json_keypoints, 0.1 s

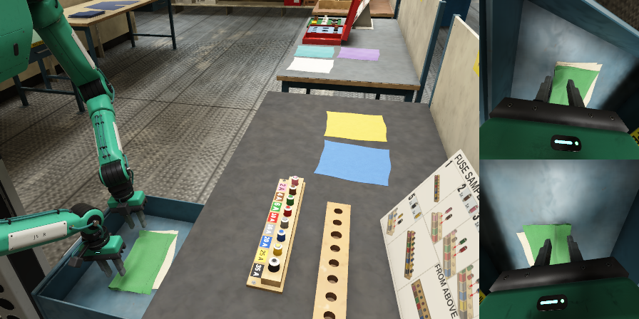R 355 -89 718, 17 2 -99, -98 -10 -17, 32. L 337 109 721, 17 1 -98, 98 9 17, 33. Base. Camera 866 -724 1555, -17 83 -54, 98 18 -3
{"right": {"points": [334.5, -91.2, 836.0, 380.5, -86.3, 722.2, 329.2, -91.6, 713.3]}, "left": {"points": [316.7, 107.8, 838.9, 363.5, 111.7, 725.3, 311.4, 106.9, 716.2]}, "base": [0.0, 0.0, 0.000]}

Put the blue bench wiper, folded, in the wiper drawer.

{"right": {"points": [340.5, -90.7, 860.8, 386.3, -86.8, 746.4, 330.7, -91.6, 737.9]}, "left": {"points": [324.1, 108.4, 864.7, 370.6, 110.8, 750.5, 314.4, 107.0, 741.8]}, "base": [0.0, -0.1, 0.000]}
